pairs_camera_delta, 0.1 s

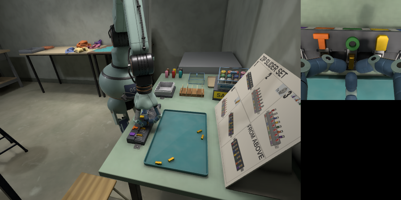R -11 97 667, 8 87 48, 70 -39 60, 13, tips 0 -16 133, 13 9 133, -10 6 131. Base. Camera 433, -8 -87 -48

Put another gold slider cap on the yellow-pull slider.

position x=+0 y=-10 z=-7 rotation rx=+0.0 ry=-0.4 rz=-0.2 grip=+2 thumb thumb_x=+0 thumb_y=+0 thumb_z=+0 index index_x=+1 index_y=+0 index_z=+0 middle middle_x=-2 middle_y=+2 middle_z=+1 | base forward=+0 left=+0 turn_left=+0.0
